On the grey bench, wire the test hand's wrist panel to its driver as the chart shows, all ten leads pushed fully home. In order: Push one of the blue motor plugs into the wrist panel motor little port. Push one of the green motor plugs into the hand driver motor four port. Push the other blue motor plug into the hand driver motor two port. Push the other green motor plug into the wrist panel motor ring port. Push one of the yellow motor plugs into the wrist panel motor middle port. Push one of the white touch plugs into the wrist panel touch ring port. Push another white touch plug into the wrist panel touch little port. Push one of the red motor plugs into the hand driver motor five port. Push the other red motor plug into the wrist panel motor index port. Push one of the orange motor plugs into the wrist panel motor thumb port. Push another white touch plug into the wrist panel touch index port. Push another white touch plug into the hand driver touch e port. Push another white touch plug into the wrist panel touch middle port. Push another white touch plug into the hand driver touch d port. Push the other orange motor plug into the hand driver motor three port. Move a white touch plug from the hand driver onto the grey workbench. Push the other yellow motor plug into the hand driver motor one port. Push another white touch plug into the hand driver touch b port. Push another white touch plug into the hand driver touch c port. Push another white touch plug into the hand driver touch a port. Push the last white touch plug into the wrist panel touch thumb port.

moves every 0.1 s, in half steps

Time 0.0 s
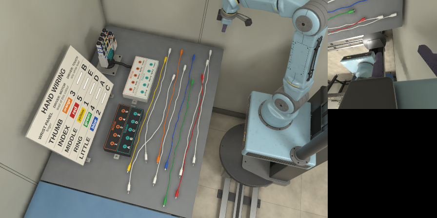C565 R570760472500600500524500597072e620676415

hold
B500505500
B500518500
B500533500
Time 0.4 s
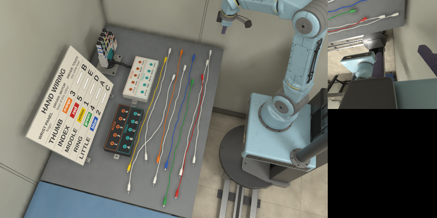C565 R570760467500600499524500597072e619676412

B501544500
B501547500
B500542500
B500530500
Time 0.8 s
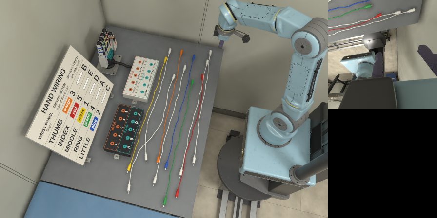C565 R565760448500600500524500597072e614676393

B500513500
hold
hold
R494498506503490494460 B500501500
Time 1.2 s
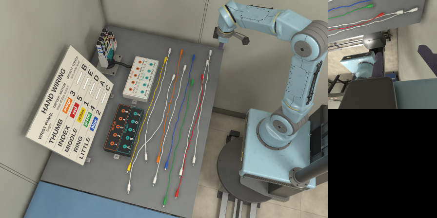C565 R564760447501600500523500597071e614676390

R490496510508478489460
R485494515511468483460
R485492522513462479462
R480492525516458475500
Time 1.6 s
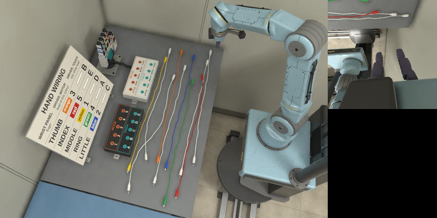C565 R561758451513599510497490599022e609677392

R480492525516456475500
R481492524516456475500
R481492524517456477500
R481492524515458478500
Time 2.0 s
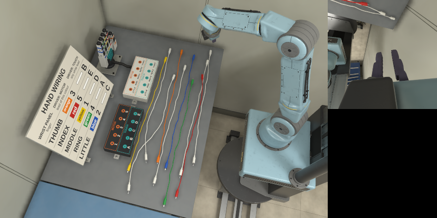C565 R557757455524594526466483593019e604679393

R482492526516456475500
R482492526516458475500
R481490524517458477500
R481492527517456477500
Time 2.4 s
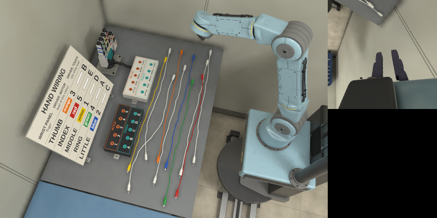C565 R553755462528584547432483572019e600680393

R481492527514456476500
R481490527516456475500
R480490525517456477500
R480490525515456478500
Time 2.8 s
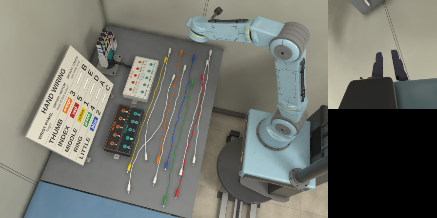C565 R548753467524572565410491543019e598681393

R481490524515460478500
R486492519513468482500
R489494513509478488500
R495498507503488494500
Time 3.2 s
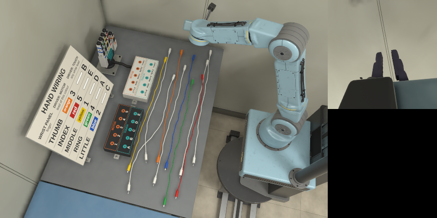C565 R545751471517564575403500522019e598681392

R499500503501496497500
R500500500
hold
hold
R500504500
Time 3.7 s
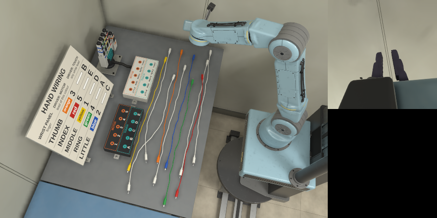C565 R545751471517564575402500522019e598681392

R500514500e502514504
R500524500e504526503
R500530500e502534499
R500538500e500538500
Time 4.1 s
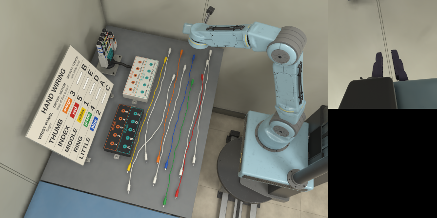C565 R545757471517564575402500522019e598686392

R500548500e498542501
R500554500e496544502
R500548500e498542501
R500542500e500540500
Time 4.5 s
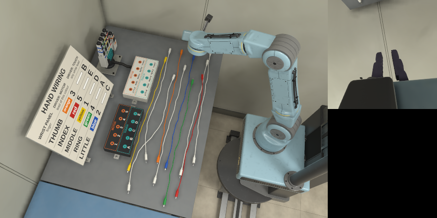C565 R545768471517564575402500522019e597695393

R500538500e500540500
R500542500e500542500
R500542500e500542500
R500540500e500540500
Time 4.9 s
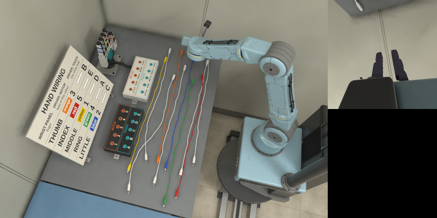C565 R546777471517564575402500522019e597704393

R500538500e502540499
R498540501e500540500
R500540500e500540500
R500538500e502540499
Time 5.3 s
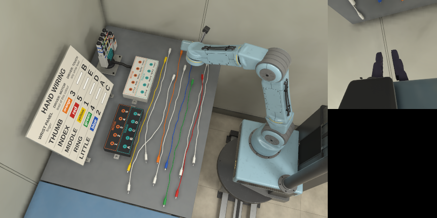C565 R545786471517564575402500522019e597713393

R500540500e502540499
R500542500e500542500
R500544500e500542500
R500540500e502542499
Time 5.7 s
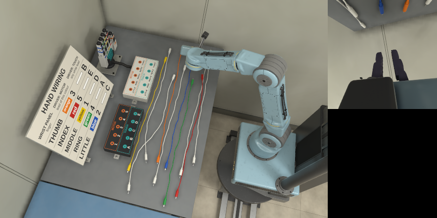C565 R545795471517564575402500522019e597722393

R500542500e500542500
R500542500e502542499
R500542500e500542500
R500538500e502540499
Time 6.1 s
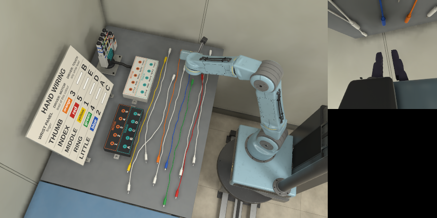C565 R545804471517564575402500522019e597731393

R500540500e502540499
R500542500e500540500
R500540500e500540500
R500534500e504540498
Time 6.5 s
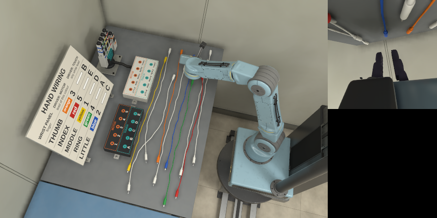C565 R545812471517564575402500522019e597740393

R500526500e505536497
R500516500e504522498
hold
hold
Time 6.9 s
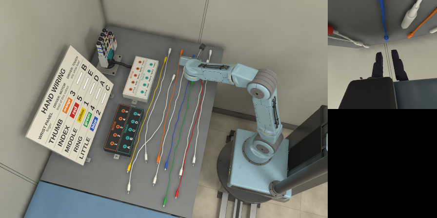C565 R545815471517564575402500522019e598745392

hold
hold
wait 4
R501512518500502500500
R501522534500504500500
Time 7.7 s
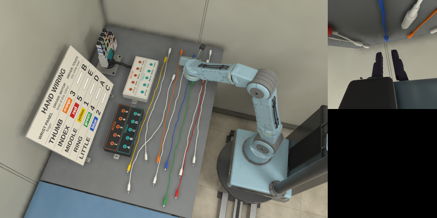C565 R545815471517564575402500522019e597745393

R502528545500504500500
R501526543501504502500
R502528533
R503526519
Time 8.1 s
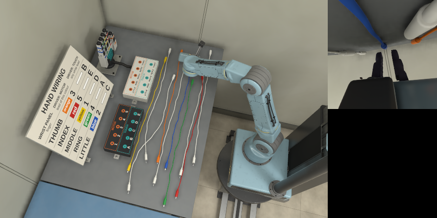C565 R546821480519564574403500525019e593749399

R502524508
R499522503
hold
R500506500
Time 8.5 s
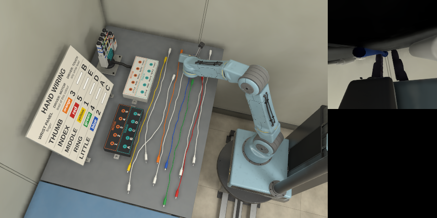C565 R546825482519564574403499525019e591750400

hold
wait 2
R500506500499500498481
hold
hold
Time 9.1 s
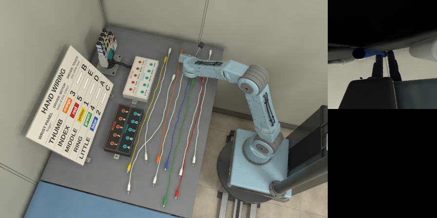C565 R546825482519564575403500525011e591750400

R500504500498500501500
hold
hold
hold
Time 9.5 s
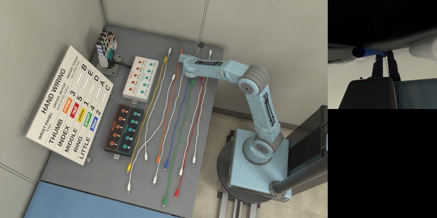C565 R546825482519564574403500525010e591750400

hold
R499482498497506506500
R497458495492512514500
R479442482488520525500
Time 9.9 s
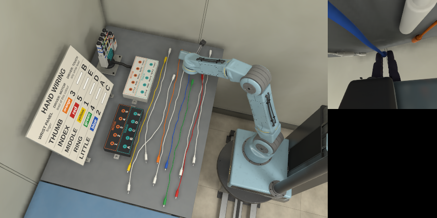C565 R546821482519567572404496529010e593749400

R455446468483528532500
R436458455481530536500
R428468448482530537500
R424472446482530537500
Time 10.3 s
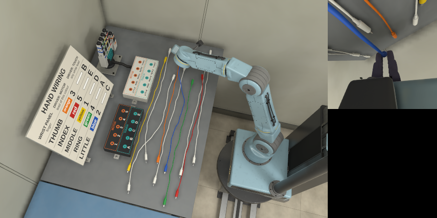C565 R531810471513581557419475553010e592749399

R425474448481530536500
R424474449481530536500
R423474447481530536500
R424476449482532537500
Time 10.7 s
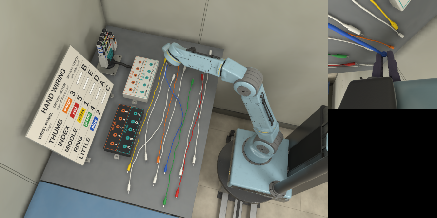C565 R516805462503589546439466572010e586752399

R423478447482532537500
R424482449481530536500
R424488449482530537500
R421494448482530537500
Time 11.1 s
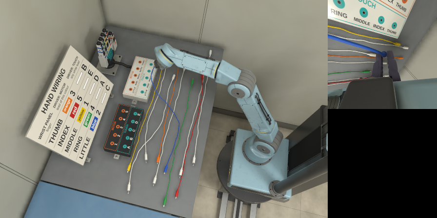C565 R497801449485593533473464589010e581755398

R420496446482530537500
R420498446482530537500
R421498448482530537500
R421500448482530537500
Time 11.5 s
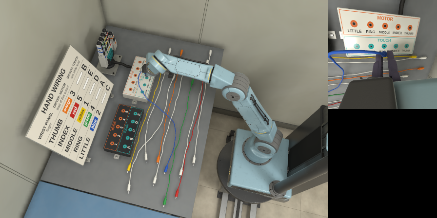C565 R480801437466590527503473596010e575758397

R424500449482530537500
R424498449482532537500
R428502453482532537500
R451514470484528534500
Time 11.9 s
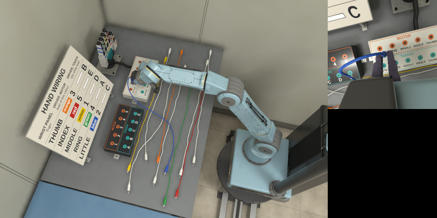C565 R464801427448582526531490595010e570761392

R476526486484524529500
R492532498490516519500e513492502
R499532498498506508500
R500522500
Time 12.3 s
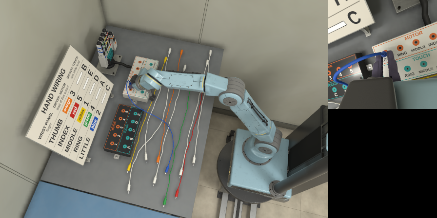C565 R462808426441576526541500591010e571759392

R500506500500500500500
hold
hold
hold
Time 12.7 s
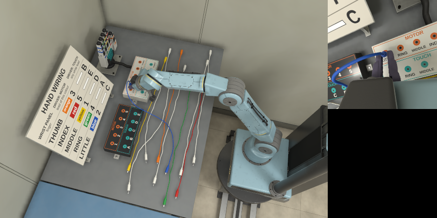C565 R462808426441576526541500591010e571760392

hold
R498510501
R496518502
R498518501
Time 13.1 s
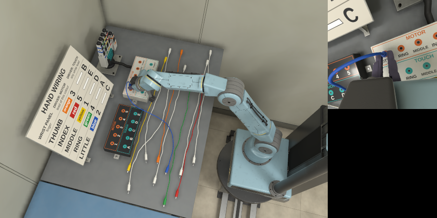C565 R461811426441577526541500591010e570760392

R500512500
R500510500
R498514501
R498516501
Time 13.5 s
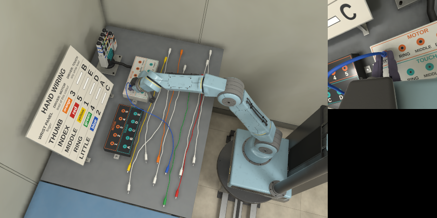C565 R461813426441576526541500591010e570760392

R498522501
R496524502
R496528502
hold
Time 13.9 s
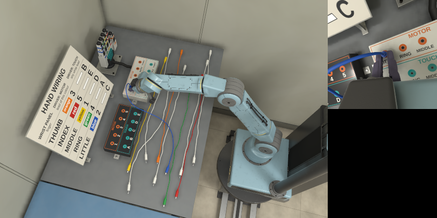C565 R462814426440576527541500591010e570760392

hold
hold
R499508503
R501500502
R501498502
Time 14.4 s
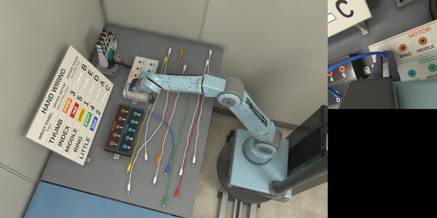C565 R461815426441576526541500591010e570760392

hold
hold
R501498502500500500510
R501498502500500500509
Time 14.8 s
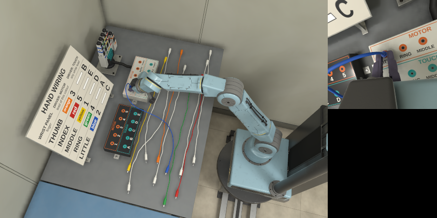C565 R461815426441576526541500591012e570761392

hold
R501498502
R500498500
R501496497
R507486492
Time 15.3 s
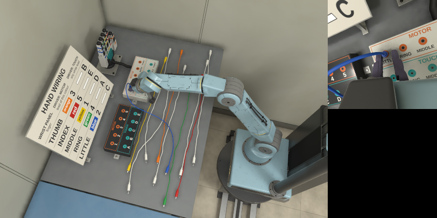C565 R461814426441577526541500591019e570760392

R517468489
R532458483494506497500
R546460477481514490500
R550470459472518486500
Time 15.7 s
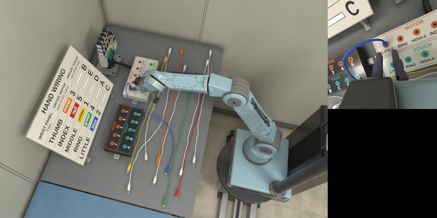C565 R468807422445580524545504589019e575756390

R548482434465522483500
R541494409464524481500
R532498400467524482500
R528500393468522483500
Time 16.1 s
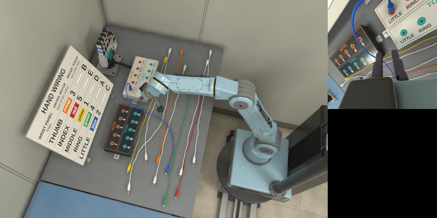C565 R477804405458590511561519577019e579752384

R526502394468522483500
R529502395468522483500
R529502395468520483500
R528500393468520483500
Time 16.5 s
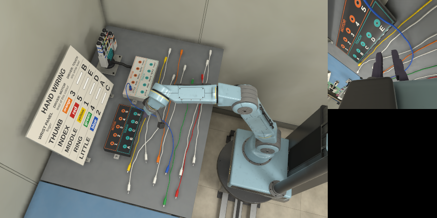C565 R483804382469595496575527560019e580751378

R527500396469520485500
R527502396469522485500
R529502395468522483500
R528504393467522482500
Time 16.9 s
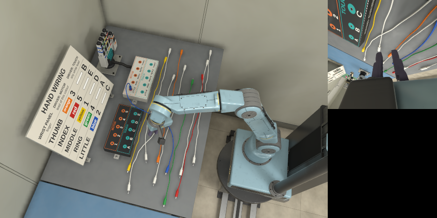C565 R488804360478595478587530539019e582749373

R528502398466522484500
R529504395466522484500
R528502398466522484500
R529504395465522483500
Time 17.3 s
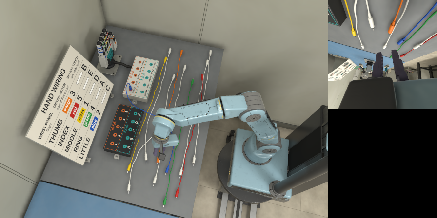C565 R494805340482590461594527519019e584748369

R529504399468522483500
R529504399468522483500
R530504397466522484500
R527510408466522484500
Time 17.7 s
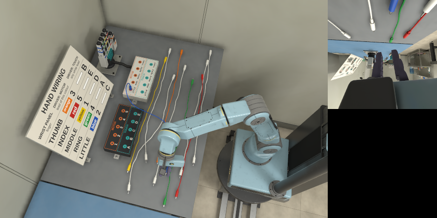C565 R500806318485581443599517497019e586747365

R523524421466522484500
R514536447470520487500
R505544477476516490500e485508515
R501536497485510494500
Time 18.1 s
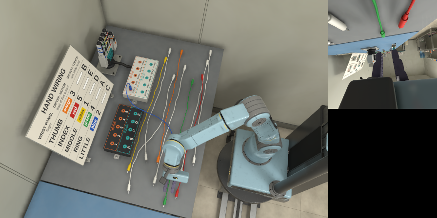C565 R504813303482566427597502477019e585748365

R497518504494504497500
hold
hold
hold
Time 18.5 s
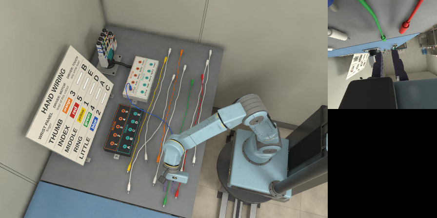C565 R504815303481564426597500476019e584748366

hold
R495510487
R491522471
R490528465
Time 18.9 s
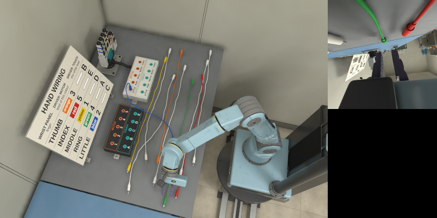C565 R502818299482565426597500476019e581750365

R491528466
R493528474
R494524485
R499522494
